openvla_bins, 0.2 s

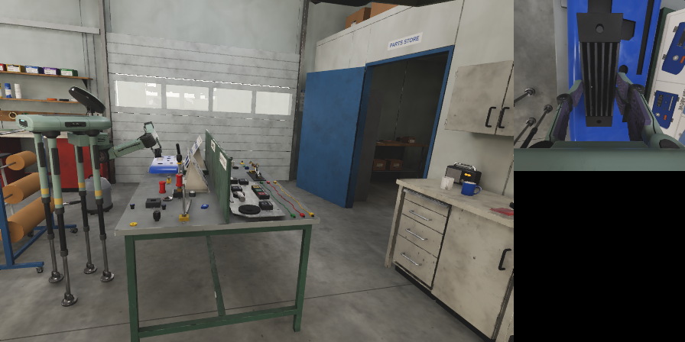R -919 -185 2501, 12 86 50, 93 -27 25, 53. Base. Camera 629, 6 -97 -23

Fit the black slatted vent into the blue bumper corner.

128 128 128 128 128 128 96 139 144 132
